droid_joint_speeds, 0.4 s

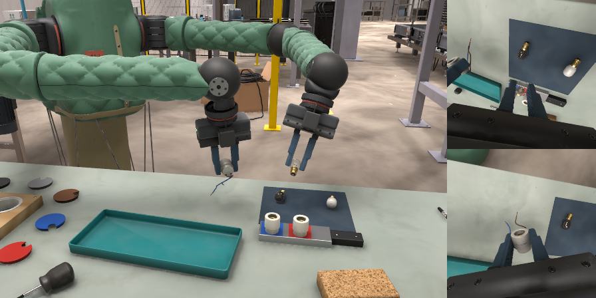R joints 89 22 -90 77 -83 85 -102, 897 5 942, -8 14 -99, 39 91 10, 29. L joints 90 31 -92 68 -71 69 -15, 1000 122 958, 6 -43 -90, 76 61 -24, 21. Torso joints 625. Camera 1509 -431 1292, -76 53 -38, 58 82 -1

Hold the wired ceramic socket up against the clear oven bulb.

[-0.10, 0.20, 0.23, -0.01, 0.32, -0.18, 0.67, 1.00, 0.03, -0.21, 0.11, -0.31, 0.60, 0.73, 0.50, 0.90, 0.000]
